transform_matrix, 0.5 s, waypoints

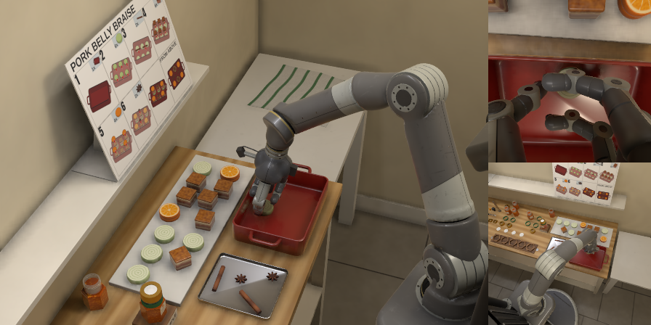R 627 -56 54, 17 5 -98, 31 -95 0, 68, tips 0 -45 176, 30 -21 141, 0 46 179, -30 -21 141. Base. Camera -219 1076 1376, 48 -59 -65, -78 -62 -1
matrix: 0.937 0.307 0.167 0.627 0.303 -0.952 0.049 -0.056 0.174 0.005 -0.985 0.054; gripper: 0.068; thumb: 0.000 -0.045 0.176; index: 0.030 -0.021 0.141; middle: 0.000 0.046 0.179; ring: -0.030 -0.021 0.141
base: 0.000 0.000 0.000

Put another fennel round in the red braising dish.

matrix: 0.964 0.102 0.245 0.655 0.103 -0.995 0.010 0.027 0.245 0.016 -0.969 0.110; middle: 0.000 0.047 0.179
